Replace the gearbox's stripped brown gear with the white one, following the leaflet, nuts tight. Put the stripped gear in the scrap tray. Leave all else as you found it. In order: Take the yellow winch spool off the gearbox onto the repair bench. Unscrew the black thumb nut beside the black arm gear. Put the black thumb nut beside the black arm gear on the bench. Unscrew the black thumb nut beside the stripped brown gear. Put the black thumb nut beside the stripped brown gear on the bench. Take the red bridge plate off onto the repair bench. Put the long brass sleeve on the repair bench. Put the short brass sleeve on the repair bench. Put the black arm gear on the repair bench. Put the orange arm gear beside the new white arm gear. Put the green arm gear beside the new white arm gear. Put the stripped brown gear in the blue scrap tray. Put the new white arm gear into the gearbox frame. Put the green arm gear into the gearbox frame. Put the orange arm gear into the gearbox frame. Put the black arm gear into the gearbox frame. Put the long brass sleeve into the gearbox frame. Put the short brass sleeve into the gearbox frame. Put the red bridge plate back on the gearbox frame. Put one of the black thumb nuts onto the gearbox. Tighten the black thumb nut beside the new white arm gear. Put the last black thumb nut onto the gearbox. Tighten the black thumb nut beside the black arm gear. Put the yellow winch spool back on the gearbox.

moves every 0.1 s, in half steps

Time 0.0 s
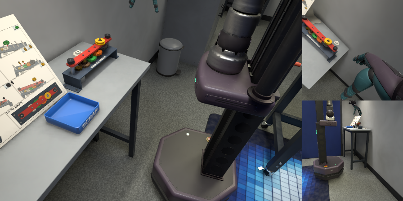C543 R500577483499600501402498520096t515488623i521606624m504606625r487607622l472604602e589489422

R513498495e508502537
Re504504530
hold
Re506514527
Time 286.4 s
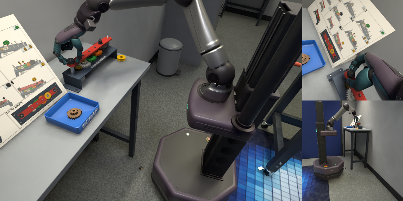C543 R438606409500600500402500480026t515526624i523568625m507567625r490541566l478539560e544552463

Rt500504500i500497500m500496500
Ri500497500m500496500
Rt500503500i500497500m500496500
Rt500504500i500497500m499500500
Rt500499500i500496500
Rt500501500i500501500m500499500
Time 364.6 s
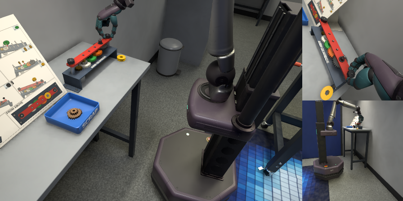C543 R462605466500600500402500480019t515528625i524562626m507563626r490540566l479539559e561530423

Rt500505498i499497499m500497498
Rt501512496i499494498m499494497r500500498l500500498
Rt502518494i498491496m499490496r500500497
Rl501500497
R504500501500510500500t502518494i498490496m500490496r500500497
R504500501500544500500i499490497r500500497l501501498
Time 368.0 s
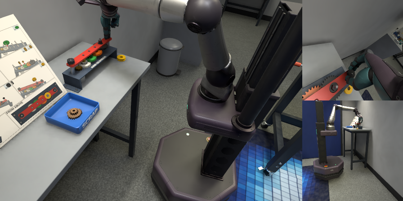C543 R462606466500600500486500599026t520527624i524565625m507571626r490542558l478541552e544545386

Rt492489501i499511500m499502500r500498507l501498506
Rt495496500i500504500r500500504
Rt498501500i500500501m499499500r500500503l500500503
R504500499i500498501r500500502l500500502
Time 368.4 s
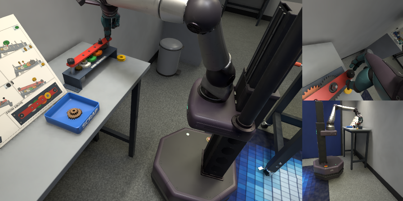C543 R462606466500600500486500599035t514522624i524572625m506572626r490541563l478540557e544545386

Rt501502500i500498500r500500502l500500502
hold
Rr500500502
R504498499500498500500r500499501
R504500501500468500500
R504500501500428500500r500499501
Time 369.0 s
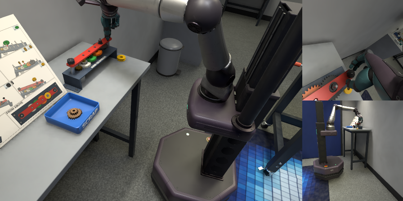C543 R462606466501600500482500598033t515523624i524570625m506571626r490540566l478540559e545544387

R506500501498396502500
R506500499498380502500
R506500499500380502500
R504494497503386504500
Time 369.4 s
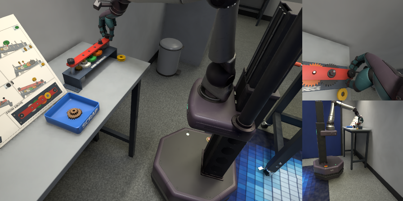C543 R462607466502600499428502569033t516523624i524570625m506571626r490540566l478540559e560532404

R504492499503390504500
R504492499501392504500
R504494501499390504500e458512574
R502496502499384504500
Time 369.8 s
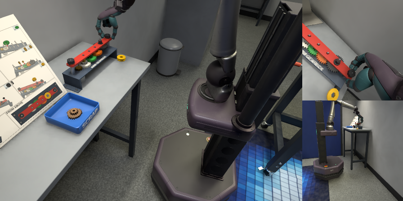C543 R462606466502600501401502514033t516523624i524570625m506571626r490540566l478540559e565529419

R500498500497386505500
R500498500497418505500i500499500
R504500499496454503500
hold
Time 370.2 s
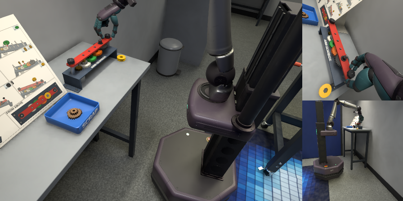C543 R462606466500600501407500465033t515523624i524571625m506571626r490540566l478540559e559531426

hold
hold
Ri500499500m500498499
Rt500504500i500495500m500494499
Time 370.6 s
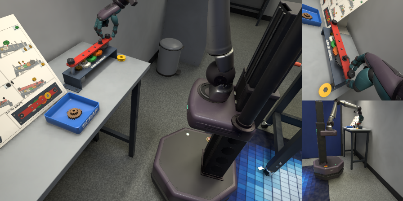C543 R462606466500600500407500462032t515523624i524570625m506570625r490540566l478540559e558532427

Rm500495500
Rt499504500i500495500m500496500
Rt499504500i500495500m500496500
Rt500504500i500495500m500495500
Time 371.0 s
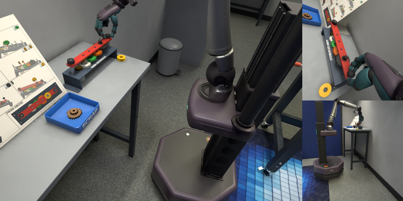C543 R462606466500600500407500462021t515528624i524564625m506565625r490540566l478540559e558532427

Rt500504500i500495500m500498500
Rt500501500i500500499m500501500
Rt501506498i499497499m500497498r500500499
Rt501512496i499494498m500493497r500500497l501500498
hold
R502500500500528500500t501510497r500500497l501501497
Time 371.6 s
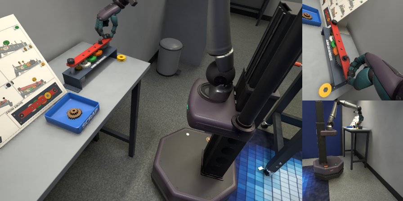C543 R462606466500600500407500463017t515531624i524562625m506564625r490540564l479540557e558532427

R502500500500570500500i499494498r500500497
R504500499502602500500t501511497m500493498r500500497l500500498
R504500501502612502500r500500497l500500498
R502500502502610502500t506514496i498493498m500492497r500500497l500500498e488504433
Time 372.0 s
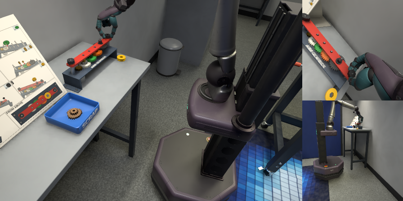C543 R462606466501600500401501515016t510532623i525562625m507564625r490540560l479540555e565529420

R503500504500608502500t509515496i498492498m499490496l500501498
R504500499500606502500t510515496r500501497l500501498
R504498499502592502500t512515496l500501498
R504498499504562501500m500492497l500501498
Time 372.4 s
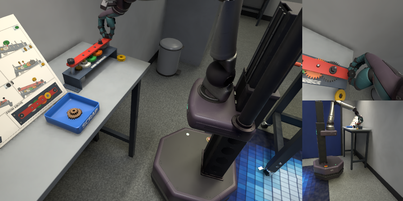C543 R462606465500600499424500565015t511532623i525560625m506563625r490541557l478541552e564530408

hold
Rt510516495r500501499
hold
hold
Rt509513496i498495498m500492497r500501500
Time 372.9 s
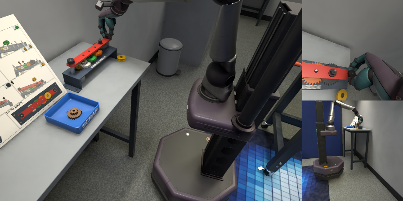C543 R462606465500600500430499571015t511531623i525560625m506564625r490542556l478542551e562531404

Rt504505499i499498499m500497499
Rt500499500i500501500m500501500r500499500
Rt500497500i500503500m500503500r500499500
R507498503t500495500i500505500m500505500
Rt502484500i501518500m500515500r500499502l500500502
Rt503483501i501523500m500515500r500501505l501498505
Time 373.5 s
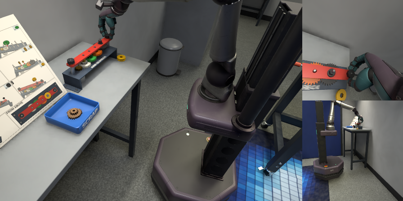C543 R462606466500600500430499572029t511524624i526567625m506571625r490541557l478542551e562531404

Rt503488501i498516500r500499505l500499503
Ri498505500l501498505
Rt502499500m500501500r500500502l500500503
Ri499498500r500500502l500500502
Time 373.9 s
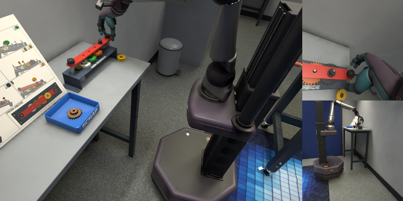C543 R462606466500600500430500572054t514512625i524582625m506582625r490540562l479540557e562531404

Rr500500502l500500502
Rr500500502
Rr500500502
R504496499500500500500r500500502
R504474499l500499501e470512494
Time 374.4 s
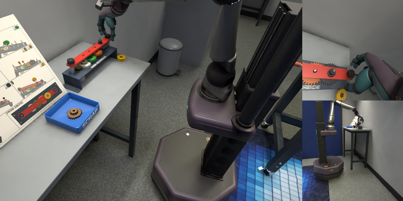C543 R462605466500600500430500572054t515513624i523581625m507582625r490540565l478540559e561531404

R506450499
R514442497500506500500
R523452495500514500500
R531470493500526500500
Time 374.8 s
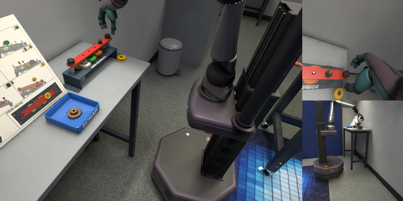C543 R464597466500600500434500575054t515513624i523581625m507582625r490540566l478539560e564531403

R537484492500538500500
R543494489502546500500
R547498488502548500500
R549500488502548500500
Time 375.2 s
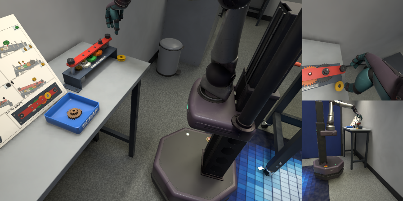C543 R470596464500600500454500589054t515513624i523581625m507582625r490540566l478539560e566532398

R549500490500550500500
R547502490500550500500e454532446
R545504493500550500500
R539506492502548500500
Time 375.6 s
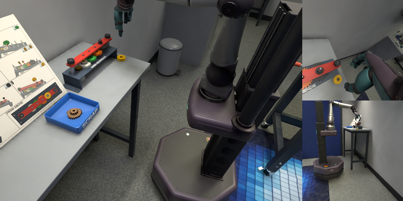C543 R477597463500600500481500598054t515513624i523581625m507582625r490540566l478539560e564534390

R536510495502548500500
R534516495500548500500
R532526495500550500500
R526542499500550500500
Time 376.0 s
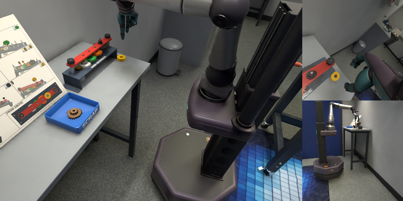C543 R481600462500600500510500600054t515513624i523581625m507582625r490540566l478539560e559539383

R516560501500548500500
R505578503500542500500
R493590508500534500500
R488590509500522500500
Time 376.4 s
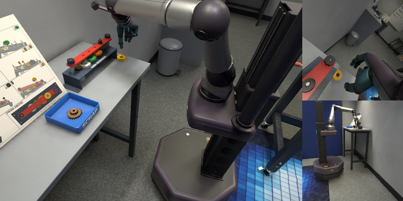C543 R481613463500600500532500595054t515513624i523581625m507582625r490540566l478539560e548547379

R486582509500512500500
R491556506
hold
hold
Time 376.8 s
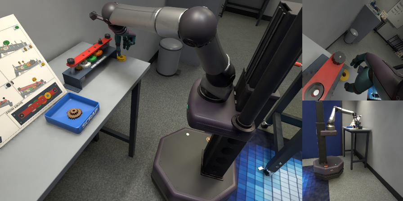C543 R479622464500600500536500593054t515513624i523581625m507582625r490540566l478539560e541552379

hold
hold
R498516502
R495530505
R495542507
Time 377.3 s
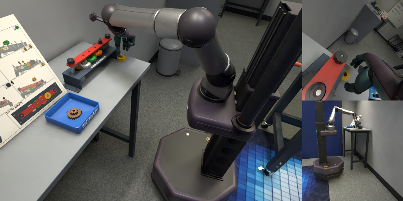C543 R479624464500600500536500593054t515513624i523581625m507582625r490540566l478539560e540552379

R497544505
R500538502
R502530500
R504518501
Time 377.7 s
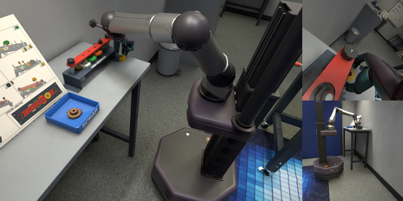C543 R478630464500600500536500593054t515513624i523581625m507582625r490540566l478539560e537555378

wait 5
R502500502
hold
hold
Rt500505500i500495500m500495500
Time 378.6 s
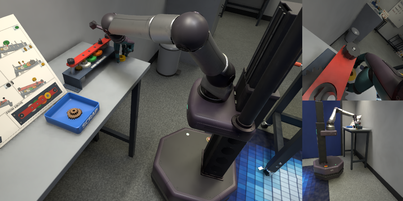C543 R478632465500600500536500593054t515513624i523581625m507582625r490540566l478539560e537555378

hold
Rt500505500i500495500m500495500
Rt500504500i500495500m500495500
Rt500504500i500495500m500495500
